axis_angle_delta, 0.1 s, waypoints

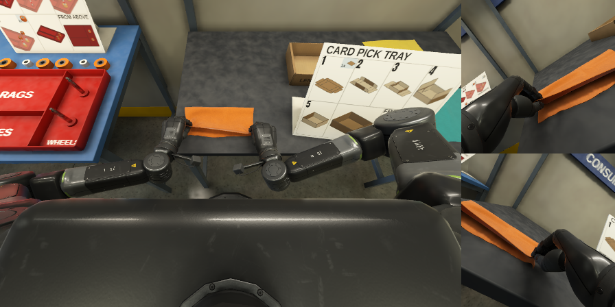R 375 -83 26, 56 12 -82, 82 4 57, 0, tips 15 52 120, 23 55 127, 4 51 126, -13 50 122, -27 52 109. L 400 163 25, 57 -13 -81, -82 2 -58, 0, tips 16 -47 123, 23 -56 127, 4 -51 126, -13 -50 122, -28 -52 109. Base. Head 0 66. Camera 59 1 572, 39 0 -92, 0 -100 0

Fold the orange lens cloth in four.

right position: -0.6 -0.1 0.5; rotation: 0.29 -0.58 -0.76 0.7; gripper: 3.2; thumb: 0.1 -3.3 0.4; index: -0.2 1.6 -0.3; middle: 0.1 1.9 -0.2; ring: 0.0 1.6 0.0; little: -0.1 1.6 0.0
left position: -0.5 0.0 0.5; rotation: 0.82 0.54 0.21 0.8; gripper: 3.2; thumb: -0.2 2.5 0.0; index: -0.2 -1.4 -0.2; middle: 0.0 -1.9 -0.1; ring: 0.0 -1.8 0.0; little: 0.0 -1.4 0.0
base: 0.0 0.1 0.0
head: 0.3 -0.5
